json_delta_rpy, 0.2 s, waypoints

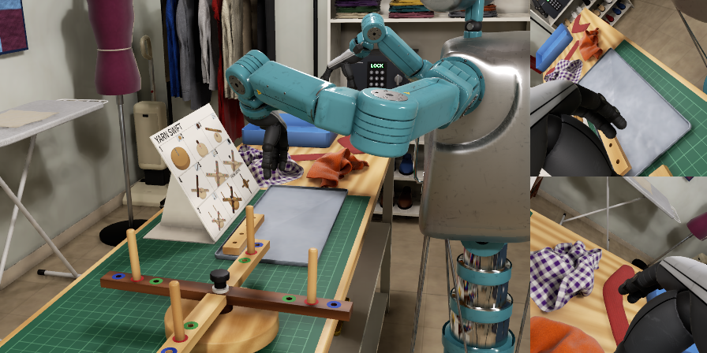R 505 -335 276, 0 0 -100, 98 -20 0, 96, tips 15 -12 123, 21 106 124, 4 106 125. L 365 389 254, 0 7 -100, -19 98 7, 60, tips 15 -9 124, 24 -84 125, 6 -84 125. Base. Camera -201 1489 624, 45 -84 -30, -89 -46 -3

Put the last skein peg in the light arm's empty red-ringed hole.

{"done": true}
